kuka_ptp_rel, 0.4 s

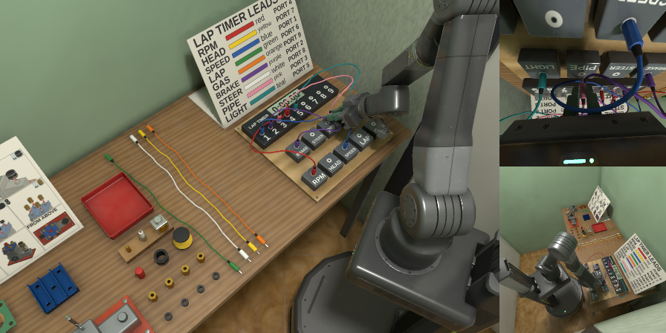R joints 60 41 109 94 32 -135, 378 -306 82, 68 -12 -72, 18 98 0, 11. Torso joints 497. Base. Camera 235 557 1042, 24 -50 -83, -89 -45 1

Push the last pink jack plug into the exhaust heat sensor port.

PTP_REL {A1 0.52, A2 1.84, A3 0.00, A4 2.41, A5 0.43, A6 -3.39}
GRIP(0.0)
